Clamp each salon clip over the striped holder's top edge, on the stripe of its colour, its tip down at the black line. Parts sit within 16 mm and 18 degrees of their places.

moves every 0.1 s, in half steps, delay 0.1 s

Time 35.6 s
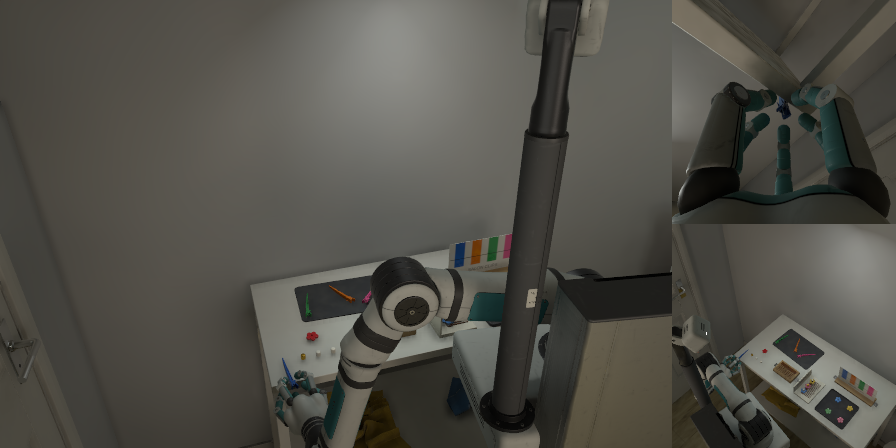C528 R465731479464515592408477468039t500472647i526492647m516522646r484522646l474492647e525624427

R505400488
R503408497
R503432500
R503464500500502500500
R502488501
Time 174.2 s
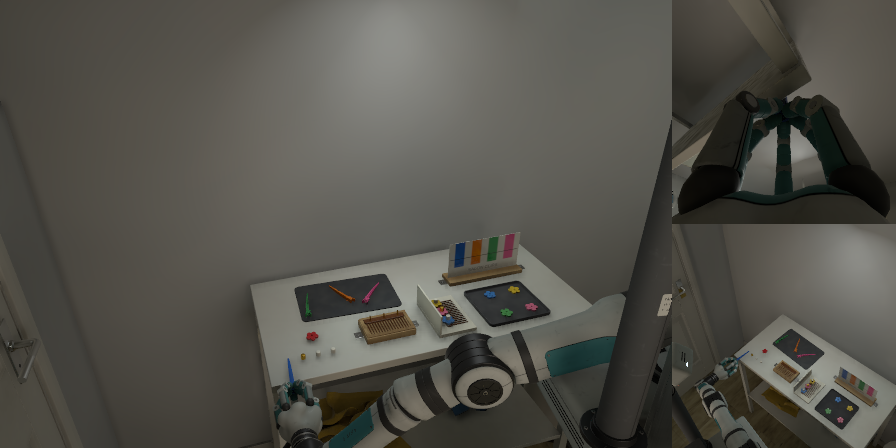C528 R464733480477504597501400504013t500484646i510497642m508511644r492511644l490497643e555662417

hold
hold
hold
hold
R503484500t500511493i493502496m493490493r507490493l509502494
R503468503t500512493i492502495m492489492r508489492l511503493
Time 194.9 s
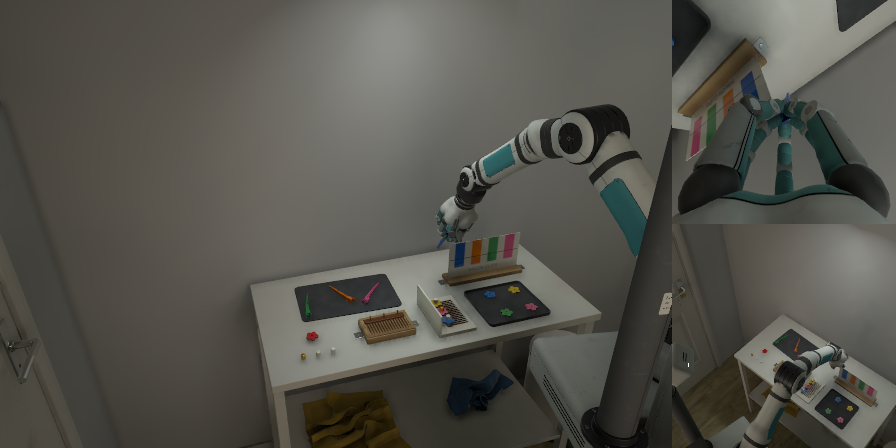C528 R574691590483591538479459589010t500486647i509498646m507510645r493511645l491499646e616583483

R493494499477492509500
R493496499477492509500
R493496499478490510500
R491496498481490513500
R493496499482488516500
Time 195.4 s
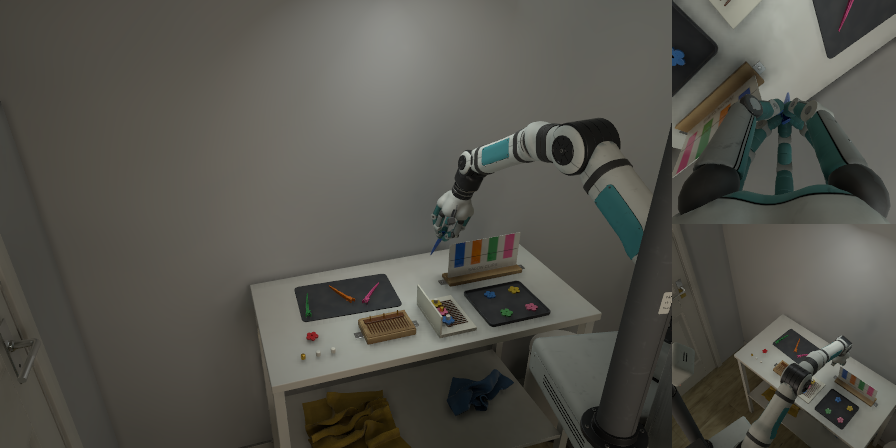C528 R571690589473595516474477594010t500486647i509498646m507510645r494511644l491499646e617592490

R496496499482488516500
R496498499486488514500t501519488m484474475r515483484
R496498499490490512500
R500498497494494508500
hold
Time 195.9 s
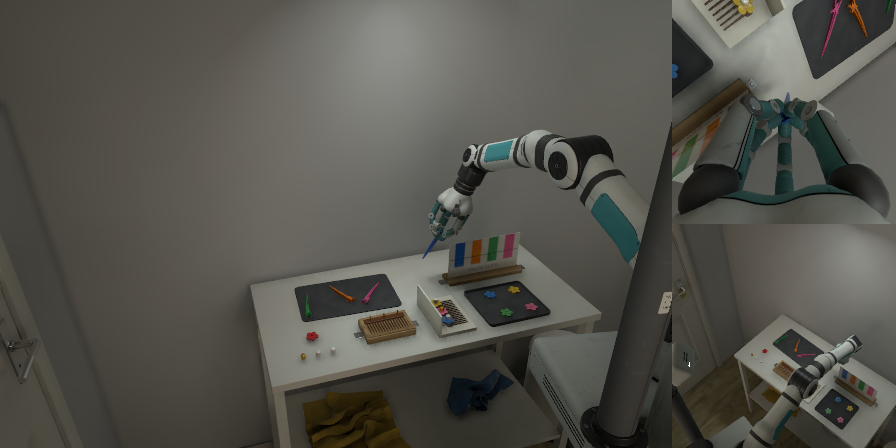C528 R569690589460592500467486593009t500486647i509498646m507510645r494511644l491499646e619602495

hold
R501496498t501519488i471508477r514484485
hold
R503498497t501519489l526505481 B501500500
R505498494t501519489r514484486 B502501500
R508498491t501519488 B504502500
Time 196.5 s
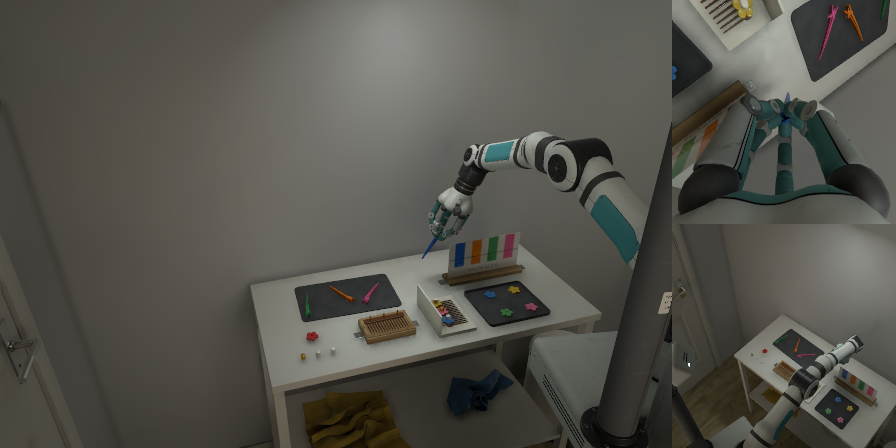C528 R569690589460592499466486593009t500486647i509498646m507510645r494511644l491498646e619601495

R507498488t501519488m484474474 B505503500
R509498486t501519488 B506503500
R510498482t501519488m484474475 B507503500
R512496479t501519488 B509504500
R514498478t501519488 B510505500
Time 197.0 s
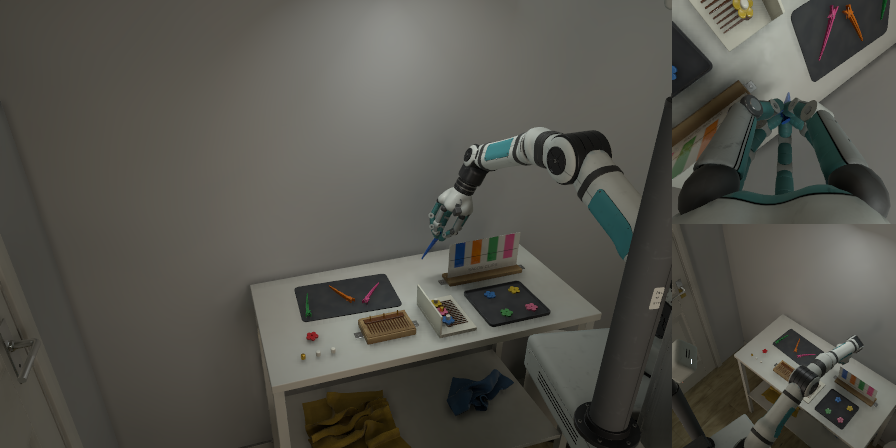C528 R569690588460592499467486593009t500486647i509498646m507509644r494511644l491498646e618596496

R514498478t501519488l526504481 B511505500
R515498476t502519488r513484487 B512506500
R518496473t502519488 B513506500
R516496472t502519488m484474474 B513506500
R517496470t502519488 B514507501
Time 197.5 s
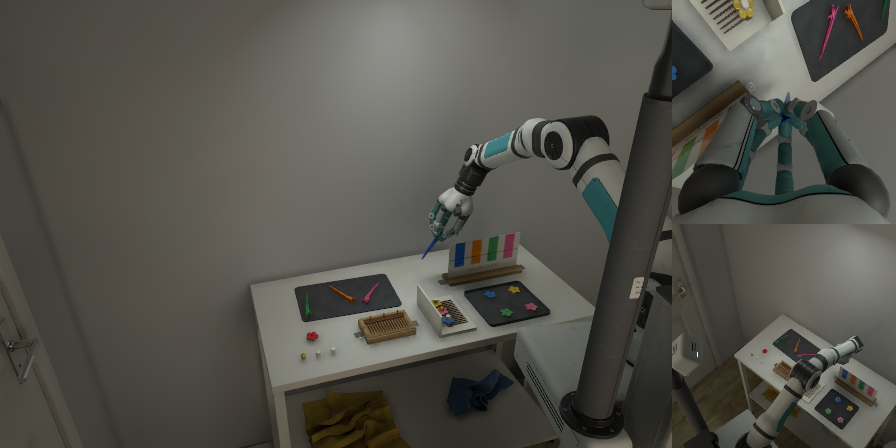C528 R569690588460592499467486593009t500486647i509498646m507509644r494511644l491498646e616589499

R519496469t502519488m484473474r513485487 B514507501
R517498470t502519488 B515507500
R517498470t502519488 B515507500
R519498471t502519488r512485487 B515507500
R517498470t502519488l525504482 B514507500
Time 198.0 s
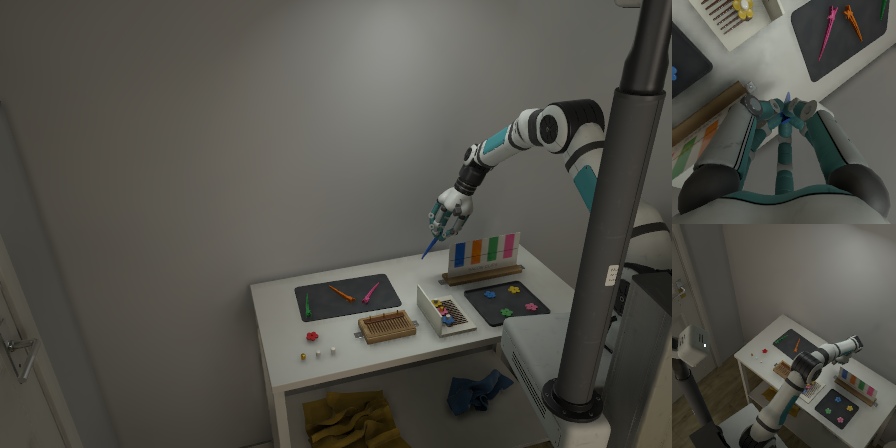C528 R569690588460592499466486593009t500486647i509498646m508509644r494511644l491498646e614582502

R517496470t502519488 B514506500
R517498470t502519488 B513506500
R518498473t502519488 B513506500
R516496474t502519488r512485488 B513506500
R514498478t502519488 B512506500
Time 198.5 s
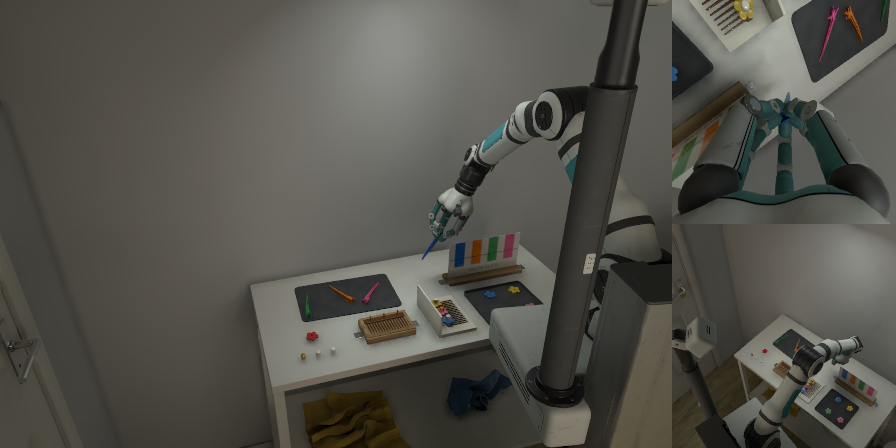C528 R569690588460592499466486593009t500486647i509498646m508509644r494511644l490498646e612576505

R512498479t502519488m484473473 B510505500
R511498478t502519488 B509504500
R511496481t502519488 B508504500
R510498485t502519488 B507504500
R507498488t502519488r511485488 B506503500
